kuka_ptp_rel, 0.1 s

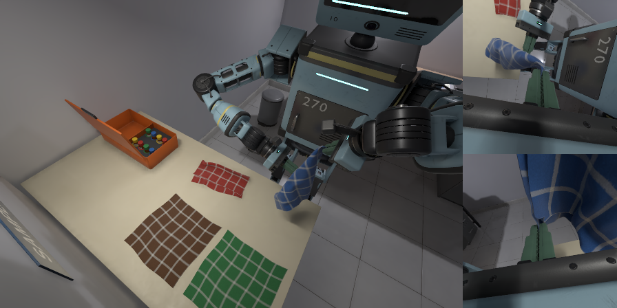R joints 69 47 -92 122 117 -11 -57, 321 15 233, 5 97 -25, 100 -5 0, 2. L joints 119 26 -97 82 -35 92 -28, 393 58 448, -46 -37 -81, -88 3 48, 2. Torso joints 519. Base. Camera 855 31 831, -58 -33 -74, -54 84 6

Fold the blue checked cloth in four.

R: PTP_REL {A1 4.28, A2 0.35, A3 -3.55, A4 0.68, A5 -1.06, A6 0.78, A7 2.84}
R: GRIP(0.0)
L: PTP_REL {A1 1.37, A2 1.28, A3 -0.80, A4 1.99, A5 -0.81, A6 -2.11, A7 3.46}
L: GRIP(0.0)
